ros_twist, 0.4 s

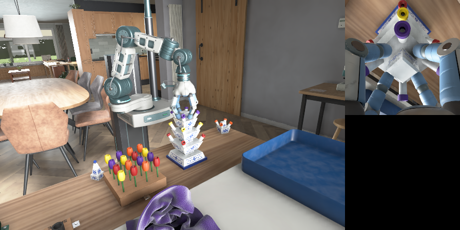R 450 32 984, 1 0 -100, 1 100 0, 52, tips 0 -36 158, 36 0 157, 0 36 158, -35 0 158. Base. Camera 1204 -551 1306, -78 53 -32, 57 82 -5

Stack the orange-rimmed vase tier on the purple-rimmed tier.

twist: {linear: {x: 0.002, y: 0.028, z: 0.075}, angular: {x: 0.00, y: 0.01, z: -0.02}}
gripper: {position: 0.048}
thumb: {thumb_x: 0.000, thumb_y: 0.010, thumb_z: -0.002}
index: {index_x: -0.011, index_y: 0.000, index_z: -0.003}
middle: {middle_x: 0.000, middle_y: -0.010, middle_z: -0.002}
ring: {ring_x: 0.011, ring_y: 0.000, ring_z: -0.002}
cmd_vel: {linear: {x: 0.000, y: 0.000}, angular: {z: 0.000}}
